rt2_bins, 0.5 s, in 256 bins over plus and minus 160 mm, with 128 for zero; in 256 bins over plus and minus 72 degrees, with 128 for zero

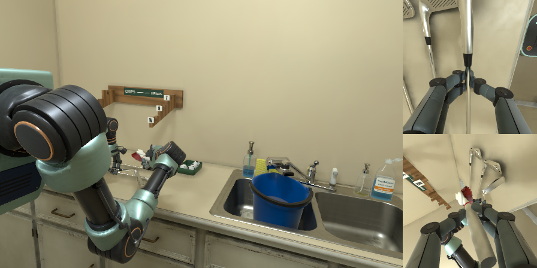R 637 -47 183, 56 75 -34, -48 -4 -88, 6, tips 0 -14 145, 12 10 146, -12 9 146. L 686 164 69, 14 0 -99, -99 1 -14, 0, tips 0 2 141, 12 -2 144, -12 -1 144. Base. Camera -201 -551 510, 93 30 -21, 32 -95 6

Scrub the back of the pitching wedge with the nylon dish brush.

0 128 128 128 128 128 128 255 128 128 128 128 128 128 128 128 128 103 128 117 128 128 127 255 128 128 128 128 128 128 128 128 128 128 128 128
